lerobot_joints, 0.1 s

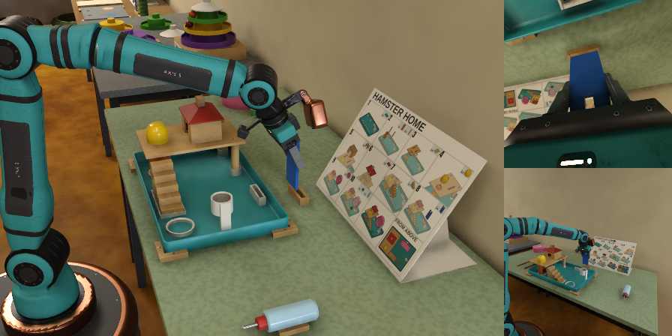R joints 40 2 102 11 52 -25, 615 -429 118, 40 -15 -90, 35 94 0, 59. Base. Camera -215 -1269 739, 56 68 -48, 77 -64 0
{"j1.pos": 40.4, "j2.pos": 1.8, "j3.pos": 102.4, "j4.pos": 10.6, "j5.pos": 52.1, "j6.pos": -25.0, "grip.pos": 54, "forward.pos": 0.0, "left.pos": 0.0, "turn_left.pos": 0.0}

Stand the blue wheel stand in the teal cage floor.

{"j1.pos": 41.1, "j2.pos": -4.0, "j3.pos": 106.7, "j4.pos": 10.8, "j5.pos": 53.7, "j6.pos": -25.6, "grip.pos": 42, "forward.pos": -0.3, "left.pos": 0.0, "turn_left.pos": 0.0}
